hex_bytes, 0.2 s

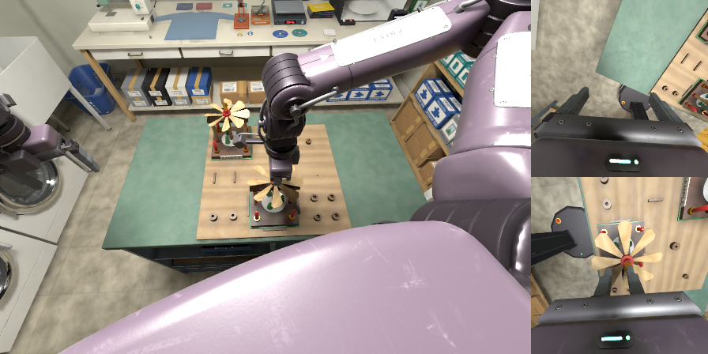R 32 487 300, 0 100 3, -4 -3 100, 26. L -457 411 256, 0 100 0, 92 0 39, 110. Base. Head -23 59. Camera 733, 0 85 52, 100 0 0

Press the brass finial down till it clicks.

822818769800800800C2F809808803800800800000800800800800800
